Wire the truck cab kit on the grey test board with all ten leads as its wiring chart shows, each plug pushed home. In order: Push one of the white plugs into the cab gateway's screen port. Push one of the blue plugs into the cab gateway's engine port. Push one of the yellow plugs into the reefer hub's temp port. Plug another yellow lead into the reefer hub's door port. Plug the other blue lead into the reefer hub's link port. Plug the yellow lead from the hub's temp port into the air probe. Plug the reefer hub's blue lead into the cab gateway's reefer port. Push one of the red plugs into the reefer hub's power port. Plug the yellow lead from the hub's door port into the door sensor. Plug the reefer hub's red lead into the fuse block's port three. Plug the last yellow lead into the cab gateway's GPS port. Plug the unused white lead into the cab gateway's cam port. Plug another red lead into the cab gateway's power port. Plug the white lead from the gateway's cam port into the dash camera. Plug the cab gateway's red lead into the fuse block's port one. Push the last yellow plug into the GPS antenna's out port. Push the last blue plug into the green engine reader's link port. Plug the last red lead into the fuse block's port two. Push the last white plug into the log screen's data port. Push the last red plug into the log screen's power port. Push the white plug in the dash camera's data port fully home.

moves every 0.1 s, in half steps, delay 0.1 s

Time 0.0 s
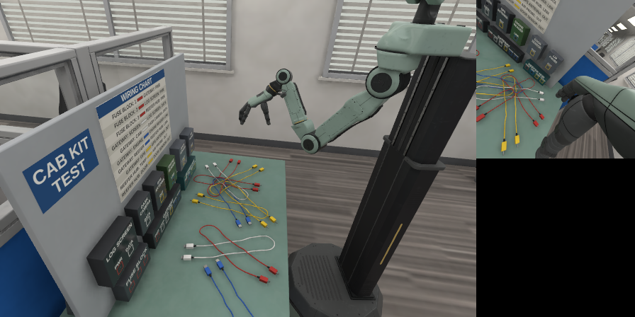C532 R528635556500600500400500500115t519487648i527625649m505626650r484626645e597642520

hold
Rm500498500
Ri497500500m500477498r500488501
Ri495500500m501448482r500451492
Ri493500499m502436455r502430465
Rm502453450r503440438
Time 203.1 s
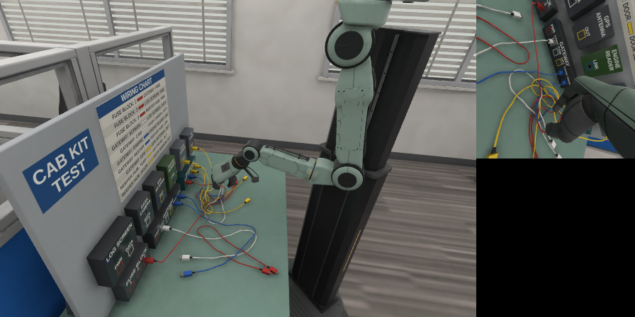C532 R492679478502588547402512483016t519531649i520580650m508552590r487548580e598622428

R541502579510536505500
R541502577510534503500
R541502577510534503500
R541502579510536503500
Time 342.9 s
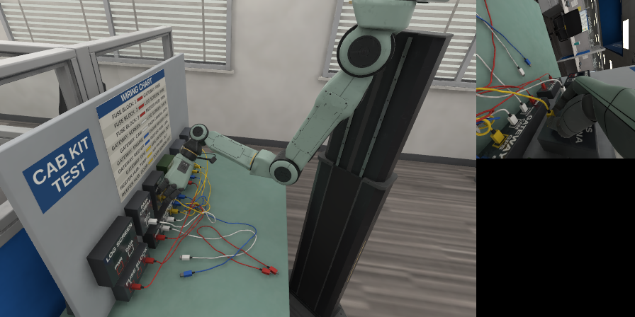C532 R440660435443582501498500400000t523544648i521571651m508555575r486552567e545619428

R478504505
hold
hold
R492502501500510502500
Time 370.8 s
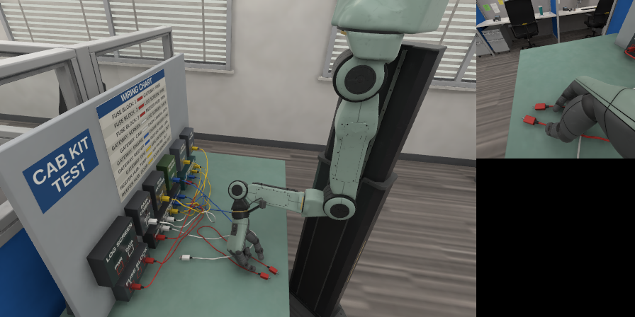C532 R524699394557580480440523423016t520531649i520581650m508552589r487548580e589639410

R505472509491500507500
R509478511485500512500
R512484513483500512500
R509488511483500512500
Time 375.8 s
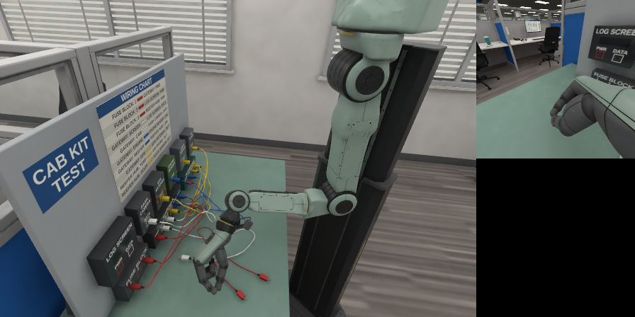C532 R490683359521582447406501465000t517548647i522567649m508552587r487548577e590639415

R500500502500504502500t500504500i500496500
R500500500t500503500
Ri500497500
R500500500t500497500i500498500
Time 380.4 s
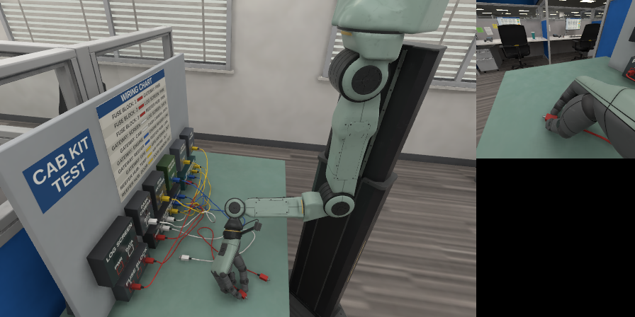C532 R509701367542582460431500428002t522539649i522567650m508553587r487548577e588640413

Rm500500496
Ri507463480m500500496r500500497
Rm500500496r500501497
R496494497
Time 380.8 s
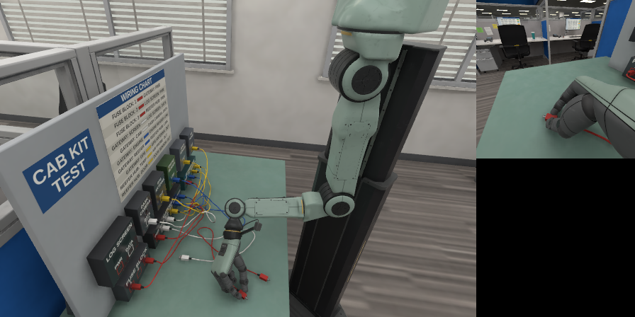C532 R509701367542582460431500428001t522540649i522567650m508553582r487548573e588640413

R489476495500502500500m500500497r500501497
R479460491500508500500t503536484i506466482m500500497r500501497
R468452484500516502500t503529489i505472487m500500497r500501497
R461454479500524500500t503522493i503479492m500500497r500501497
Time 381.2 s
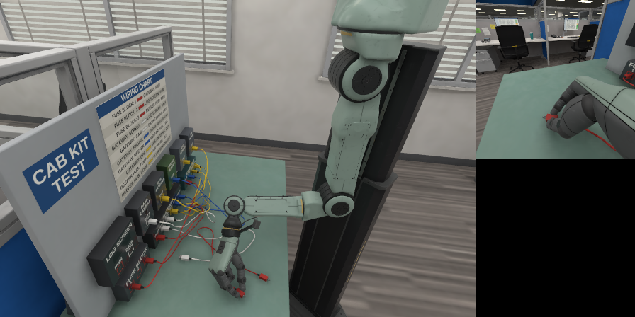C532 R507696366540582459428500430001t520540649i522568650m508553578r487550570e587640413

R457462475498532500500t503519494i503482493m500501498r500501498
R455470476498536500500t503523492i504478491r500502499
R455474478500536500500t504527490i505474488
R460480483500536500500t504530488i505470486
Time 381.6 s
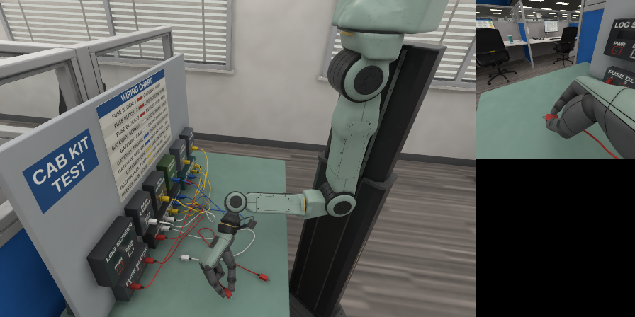C532 R497687361530582451415500448002t520540649i522568651m508554575r487551567e589639414

R464486484500538502500t505533486i507467484
R466490486500538502500t505537484i507464482
R466490488500536502500t506539483i508463480
R464490486500536502500
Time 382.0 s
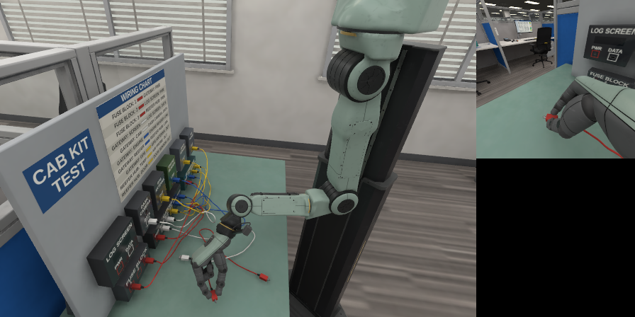C532 R488684357518582446405501470002t520540649i522568650m508554575r487552567e591639416

R464490486500536500500
R466490488500536500500
R470492490500538502500
R475492495500538502500
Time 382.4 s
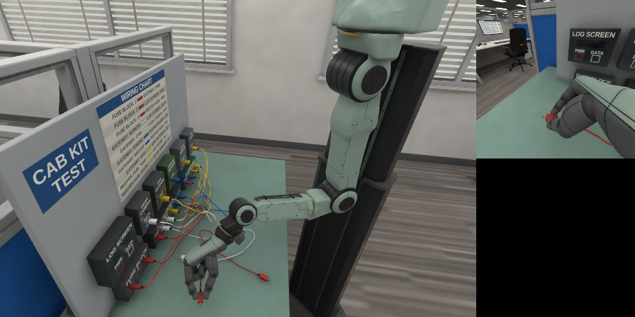C532 R479681354500582443400501501002t520540649i522568650m508554575r487552567e590639418

R478494501500536500500
R480496505500536500500
R483498506500536500500
R483496506500536500500
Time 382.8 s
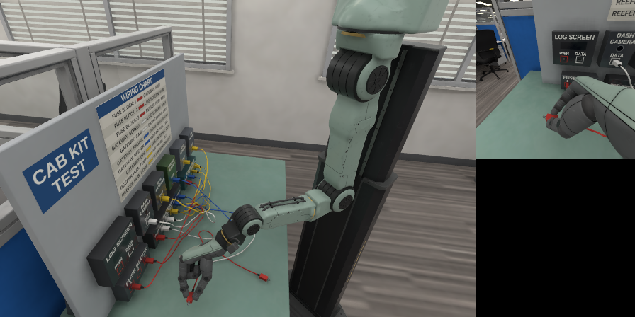C532 R473680354484582445404501529002t521540649i522568650m508554575r487552567e589639420

R482496504502536500500
R482496504502536500500
R482496504500536500500
R482498504500536500500
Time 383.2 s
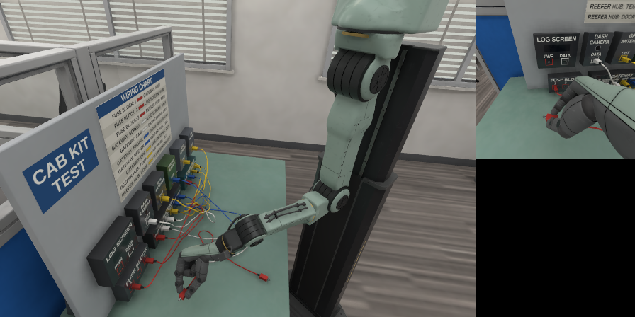C532 R468679355469582452416500554002t521540649i522568650m508554575r487552567e584640418

R482496504502536500500
R485498508502536500500
R487498512500536500500
R490498517500536500500
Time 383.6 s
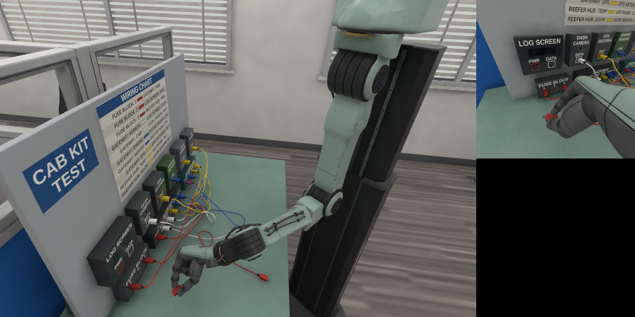C532 R464678357457582462434500575002t521540649i522568650m508554575r487552567e577640414

R490498519500536498500
R490498519502536498500
R490500517502536498500
R490500517500536500500
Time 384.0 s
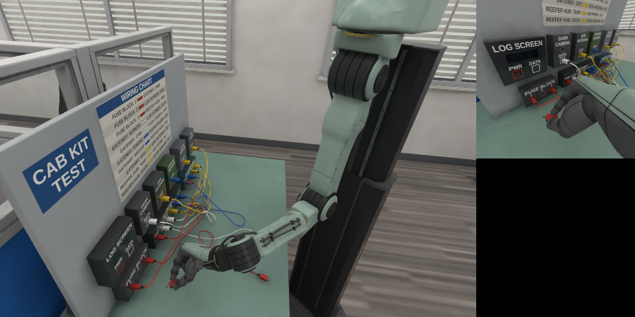C532 R461677362448582475458500591002t521540649i522568650m508554575r487552567e571640408

R488498518500536500500t507538483
R488498518502536498500
R488498518502536498500
R478502521500534500500
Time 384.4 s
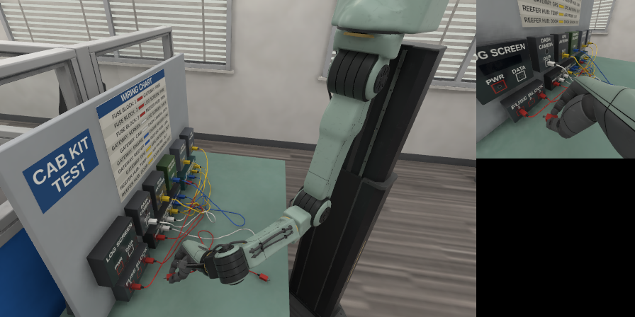C532 R459677367443582491484500599002t521540649i522568650m508554575r487552567e563638400

R461510527500534500500t506536484i507465482
R447522529500528498500t505532487i506469485
R437534524500518498500t505533486i507468484
R442542519502510500500t504536484i507464481
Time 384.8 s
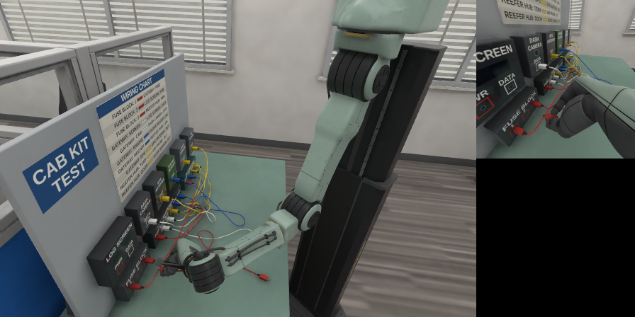C532 R451679373443582505509500600002t523540649i522568650m508554575r487552567e551635393

R455544512500504500500t505538483i508463480
R470540506
R482534502
R490522501
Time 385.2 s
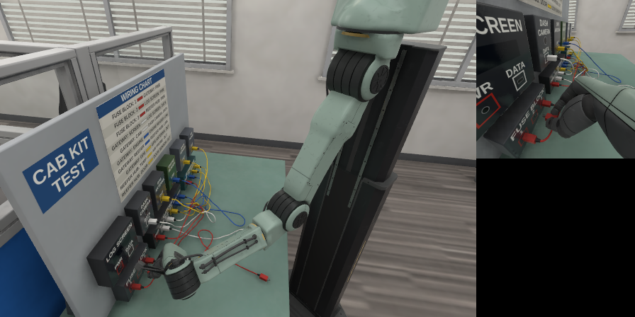C532 R440689376443582508514500599002t523540649i522568650m508554575r487552567e542631389

R496510501
Rt503535485i507465482
Rt502528489i505472487
Rt502521493i504479491m500501499r500500499
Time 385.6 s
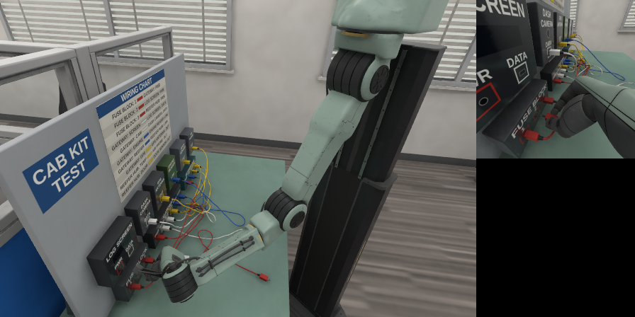C532 R439692376443582508514500599002t523540649i522568650m508554575r487552567e540630388

Rt501518495i503481493
Rt501518494r499500500
Rm500500501r500500501
hold
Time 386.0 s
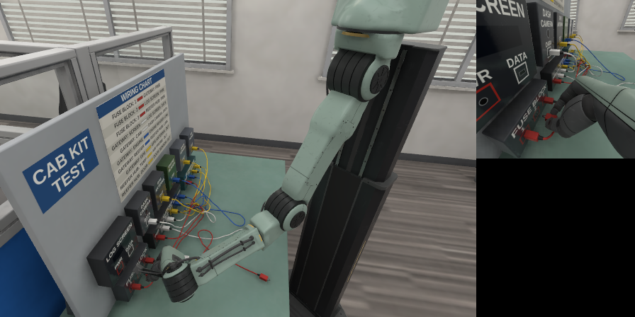C532 R439692376443582508514500599003t523539649i522568651m508555574r486552566e540630388

R496500501
R488498503
R484498504
R486498502
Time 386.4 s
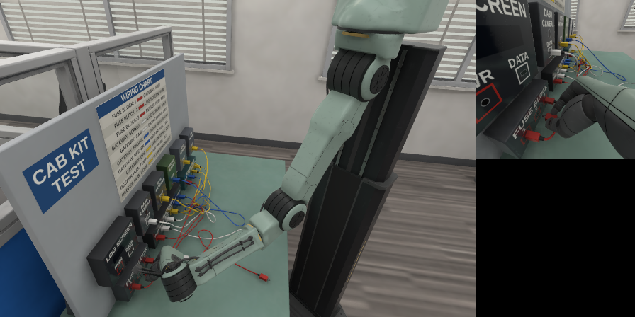C532 R437692377443582508514500599003t523539649i522568651m508555575r487552567e539630388

R490500501
R490500501
R490500501
R488500502
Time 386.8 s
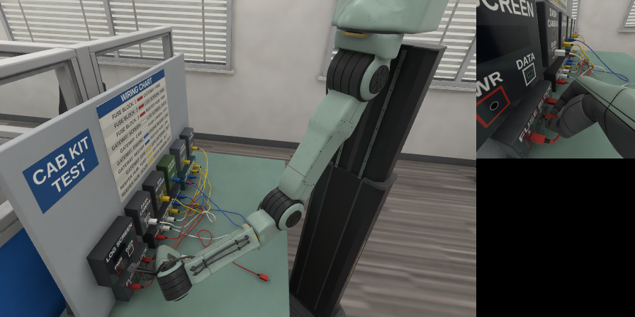C532 R435692377443582508514500599003t523539649i522568651m508555575r487552567e537629387

R488502502
Rt503522493i504477491
Rt503526491i504473488
Rt504529489i504469485
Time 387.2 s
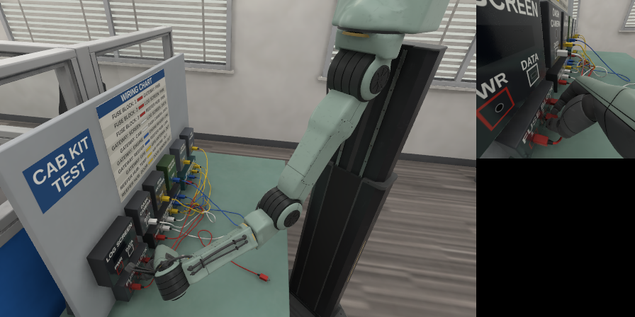C532 R434692377443582508514500599003t522540649i523569651m508555575r487552567e536628387

Rt504532487i502465482m500499500
R494500497t505535485i504462480
Rt506537483i507462479
hold
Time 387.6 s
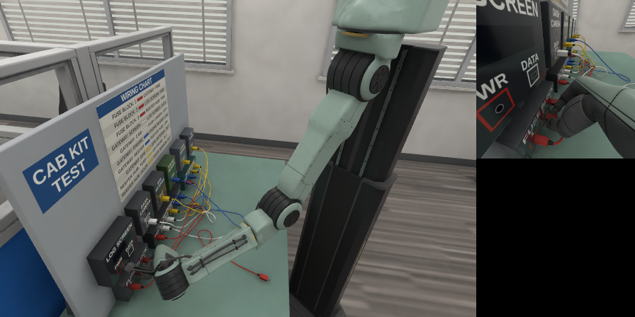C532 R433692377443582508514500599002t521540649i522568650m508554575r487552567e536628387

hold
R492502497500510500500
R485504496500520500500
R481504496500520498500
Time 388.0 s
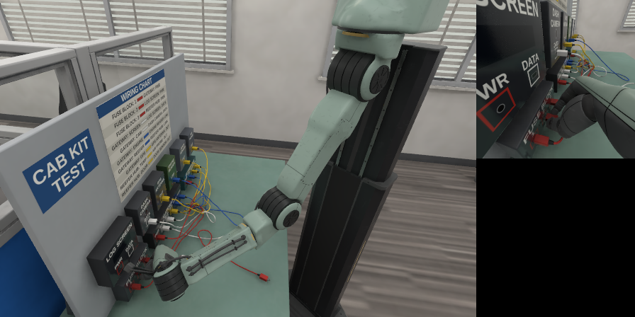C532 R433692377443582510517500599001t521540649i522568650m508554575r487552567e534627386

R479504497500514498500
R478504501500508500500
R478504503
Rt505537483i508462480
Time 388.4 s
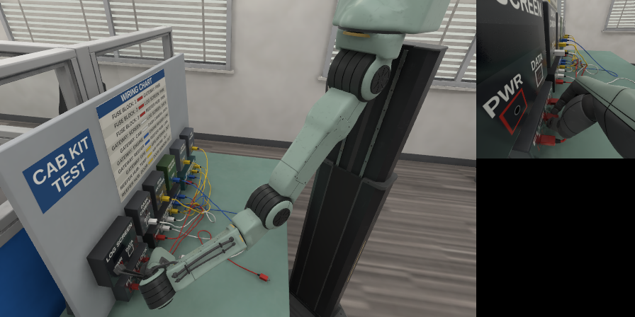C532 R432692377445582516527500596001t520541648i521569650m508554575r487552567e526621381

R480506501
hold
hold
R496504502500490500500
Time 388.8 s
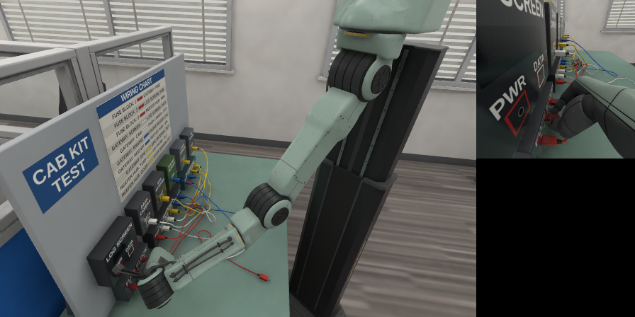C532 R431692377445582516528500596000t517543648i521570651m508554575r487552567e525620380

R506502503500482500500
R506502503
R504500501500496500500
Rt504536484
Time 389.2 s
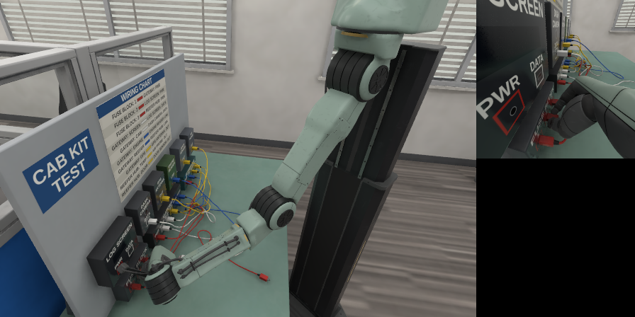C532 R432692377444582512521500598001t519542648i521570651m508554575r487552567e531624384

hold
hold
Rt502519493i504479492
Rt500501500i500500501
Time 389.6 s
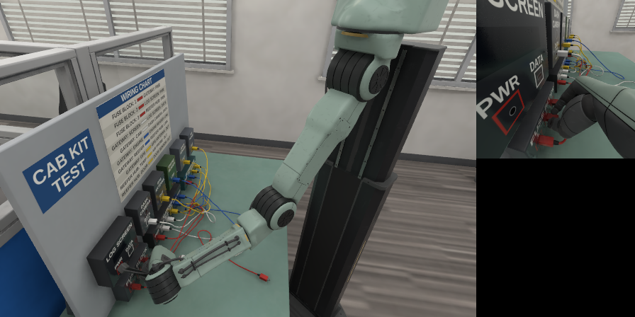C532 R432692377444582512521500598001t519542648i521570651m508554575r487552567e531625384

Rt500499500i500501500
hold
Rt500500499i500500499
Rt500500499i500500499
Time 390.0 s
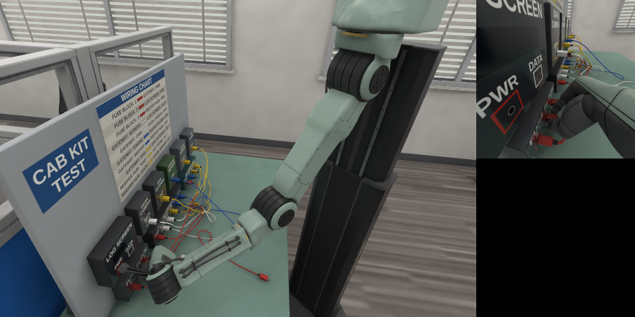C532 R432692377444582512521500598004t519540649i522572651m508554575r487552567e531625384

Rt500496499i499504499m500500501r500500501
Rt500492500i498509499m500500502r500498505
R500500500t500492501i498509499m500499508r500496508
Rt500496501i499505500m500497508r500497508
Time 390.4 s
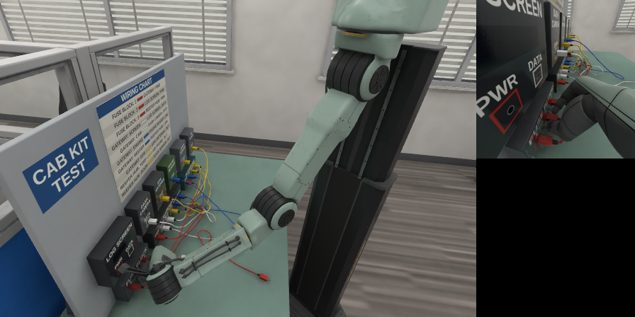C532 R432692377444582512520500598010t519536648i521576650m508554576r487552568e531625384

Rm500499509r500499506
Rt500501500i500499500m500501505r500500505
R504492499i500498500m500502504
R510480499m500500503
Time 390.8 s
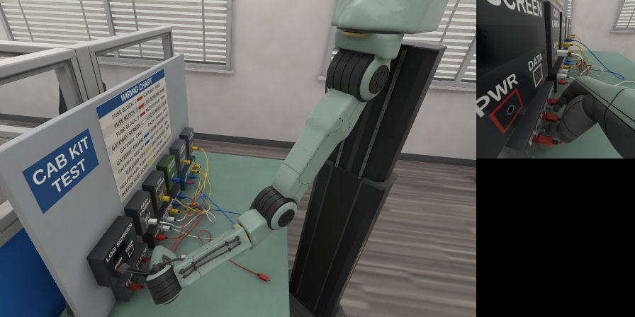C532 R432692377444582512520500598016t519532648i520581650m508552586r487549578e531625384

R520472497m499500502
R534468496m499500502
R544470494
R550474494m500500501
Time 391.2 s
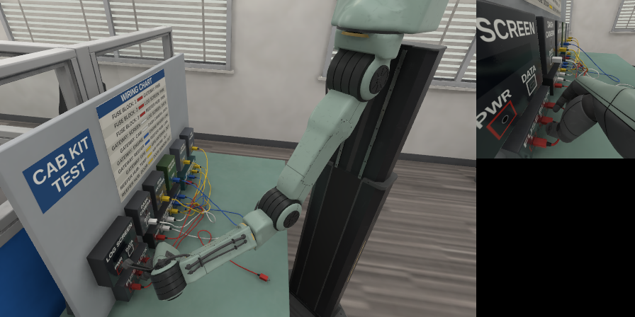C532 R435687377444582511520500598015t519532648i520580650m508552589r487549579e536628386

R548480494
R539484493
R526490495
R512496498
